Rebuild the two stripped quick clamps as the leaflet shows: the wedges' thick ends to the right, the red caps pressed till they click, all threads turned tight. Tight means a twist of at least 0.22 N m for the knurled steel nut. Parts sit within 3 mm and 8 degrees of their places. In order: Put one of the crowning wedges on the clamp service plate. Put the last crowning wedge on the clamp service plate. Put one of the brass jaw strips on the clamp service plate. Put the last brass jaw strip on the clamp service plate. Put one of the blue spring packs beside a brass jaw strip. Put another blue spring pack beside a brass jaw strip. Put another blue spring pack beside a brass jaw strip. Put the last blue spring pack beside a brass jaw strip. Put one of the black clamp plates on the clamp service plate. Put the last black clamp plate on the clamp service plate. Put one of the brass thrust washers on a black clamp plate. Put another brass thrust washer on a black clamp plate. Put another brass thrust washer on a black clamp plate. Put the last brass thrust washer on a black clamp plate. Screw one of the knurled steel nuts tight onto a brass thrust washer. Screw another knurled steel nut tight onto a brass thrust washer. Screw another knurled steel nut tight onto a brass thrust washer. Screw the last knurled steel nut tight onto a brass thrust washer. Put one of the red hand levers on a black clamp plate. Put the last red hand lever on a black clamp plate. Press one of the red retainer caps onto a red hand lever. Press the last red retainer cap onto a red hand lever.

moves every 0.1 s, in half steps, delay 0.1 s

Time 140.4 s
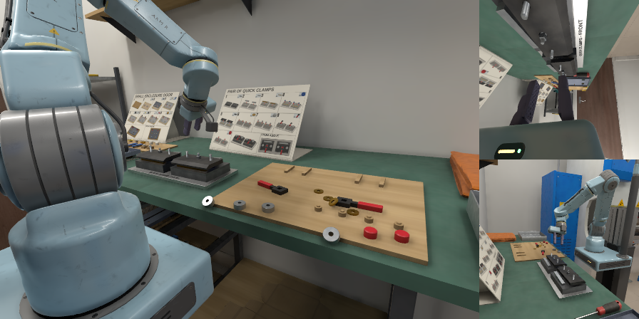C517 R464535433467583545439518423032e422441383

R544500530513520496500e532496503
R549498531513522496500e534494502
R554496528513524494500e536492502
R563496525513526494500e540492501
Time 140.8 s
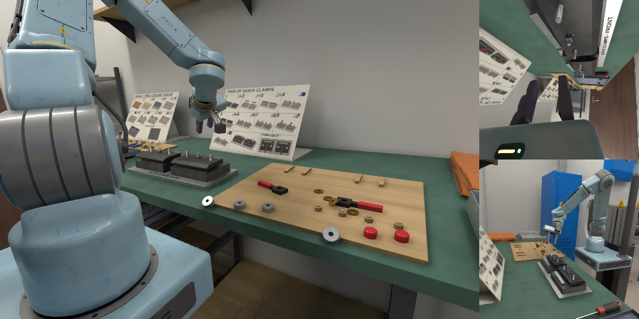C517 R473535439477579557430526434032e429440384

R567496524511528494500e543492499
R572496520511532494500e543490497
R575494515511534494500e545490496
R578492507509536493500e546490492
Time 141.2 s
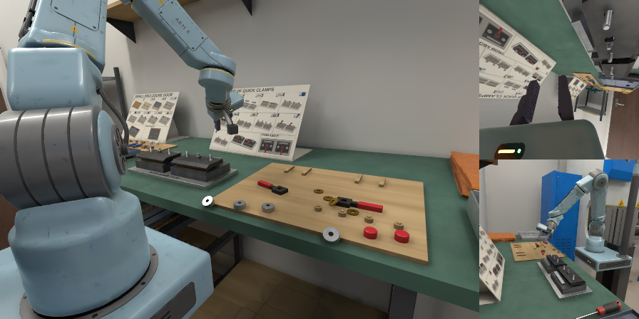C517 R487534445493574567419535453032e439438384

R583492502507538493500e547490488
R582494494505538495500e549490486
R581494488505540497500e547490484
R580494481502542498500e546490481
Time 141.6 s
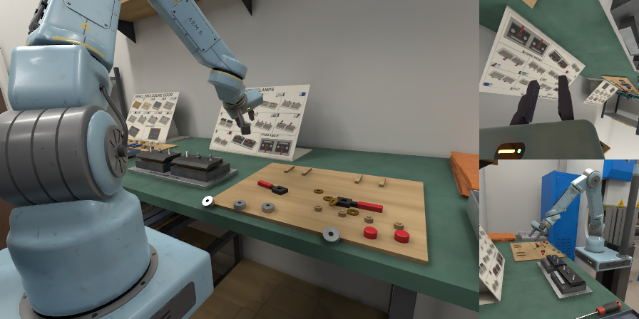C517 R505533445515570570411541479032e449436382

R573496474500540502500e544490479
R569498467497540504500e543490477
R568502461493538505500e542492479
R564510456489536504500e542496483
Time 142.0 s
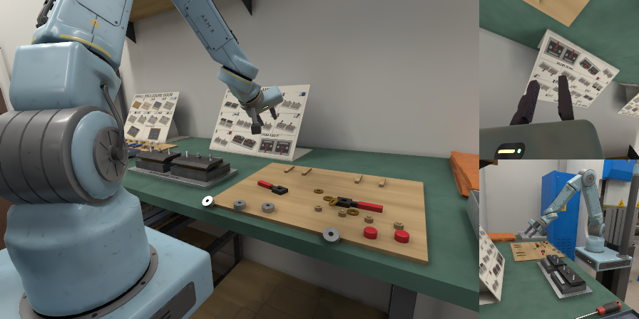C517 R521532440536570562409540507032e459434377

R563518452485534506500e542500489
R560526447483532507500e544506493
R554532444480528509500
R546538443478526512500
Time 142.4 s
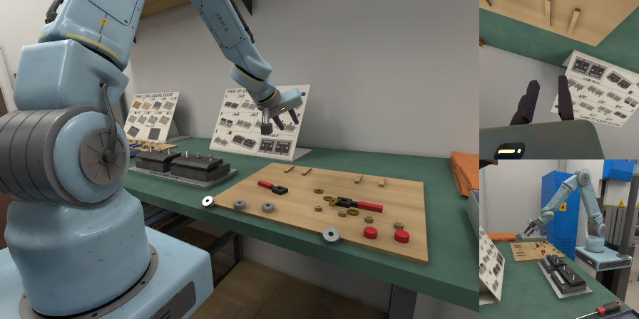C517 R535535430546577544411538526032e469434375

R542536444477522514500
R534534445479520517500e548512492
R525530448483520517500e541512495
R516530452484518520500e542510491
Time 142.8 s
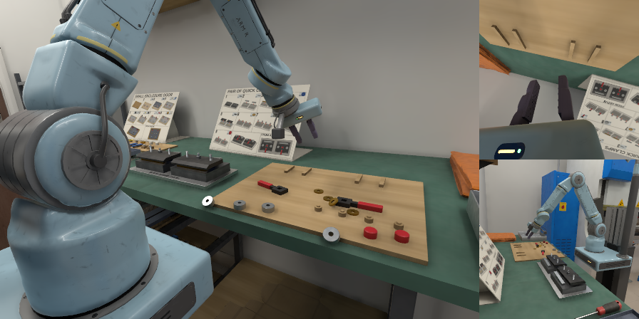C517 R544543417543587522413534536032e479436373

R514526454486516522500e543510487
R507524459488514522500
R502520464490514523500
R501518468492512523500
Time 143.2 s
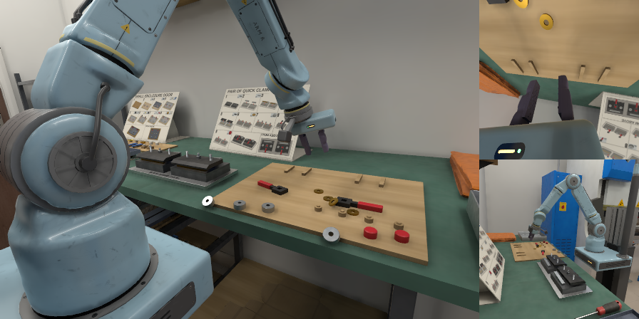C517 R547549407531595508414524544032e488438371

R501514472494510521500
R496512475495508519500
R493508481497508518500
R494506485499506518500
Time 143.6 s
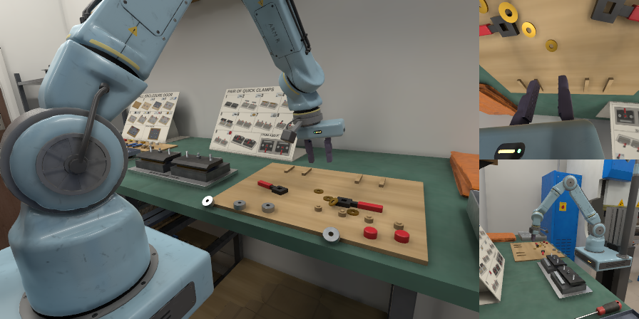C517 R547552401516599501414513550032e495440367

R496506485499504516500
R496504489500504512500
R497502493500504510500
R497502495499502508500
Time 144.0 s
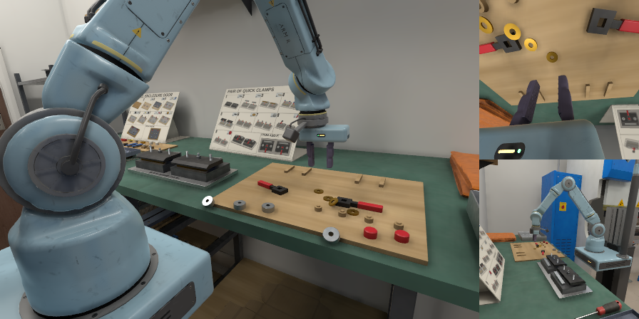C517 R545553398504600500416503554032e500441364

R499502496499502506500
hold
hold
R500512500
